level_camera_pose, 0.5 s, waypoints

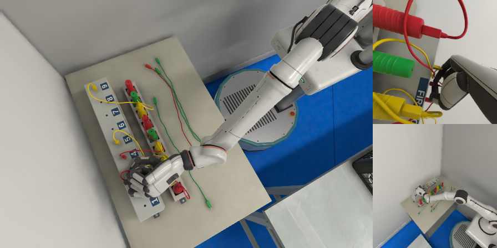R -142 723 66, -90 34 27, -35 -18 -92, 0, tips 23 53 154, 26 79 157, 9 64 88, -15 62 79, -32 60 72. Base. Camera 891, 7 95 31, 100 -7 0
R464681267410534527465482408000t500500500i500500500m500500500r500500500l500500500 B500500500

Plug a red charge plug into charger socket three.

R465684268410533528465481408000t505523488i505477485l501500500
